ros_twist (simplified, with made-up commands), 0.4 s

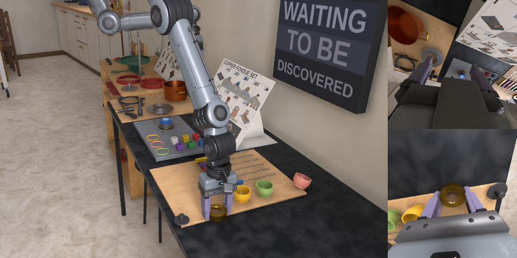R 75 -707 22, 0 0 -100, -98 20 0, 56. L 463 -6 261, 0 0 -100, 0 -100 0, 94. Base. Camera -426 -1326 633, 51 75 -41, 83 -56 1

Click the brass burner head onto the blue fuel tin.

right_twist: {linear: {x: 0.002, y: 0.004, z: 0.051}, angular: {x: 0.00, y: 0.00, z: 0.00}}
right_gripper: {position: 0.048}
left_twist: {linear: {x: 0.000, y: 0.000, z: 0.000}, angular: {x: 0.00, y: 0.00, z: 0.00}}
left_gripper: {position: 0.094}
cmd_vel: {linear: {x: 0.000, y: 0.000}, angular: {z: 0.000}}
